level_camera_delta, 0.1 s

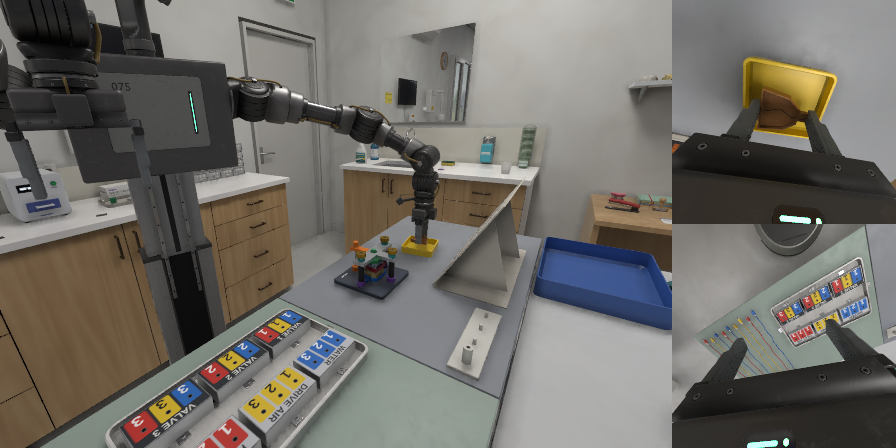R -342 78 423, 0 100 0, 80 0 60, 110. L 300 423 1026, 0 100 0, 53 0 85, 62. Camera 465, -1 33 94, 100 3 0

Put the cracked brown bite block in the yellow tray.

R500500500 L500512502500495500495
